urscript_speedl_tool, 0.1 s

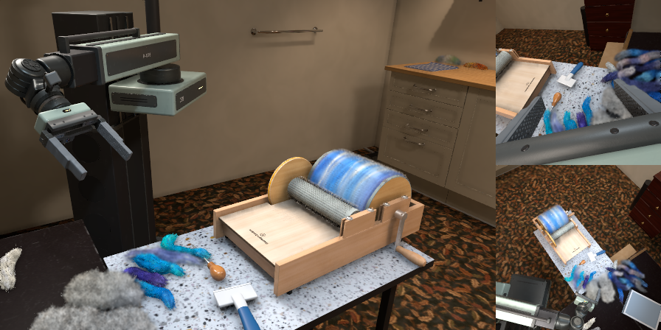R -286 320 758, 72 57 -40, -49 0 -87, 110. Camera 613, 1 39 92, 100 -2 0

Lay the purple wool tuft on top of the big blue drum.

speedl(in_tool([-0.088, 0.000, 0.058, 0.00, 0.00, 0.00]), a=5)
rq_move(0)
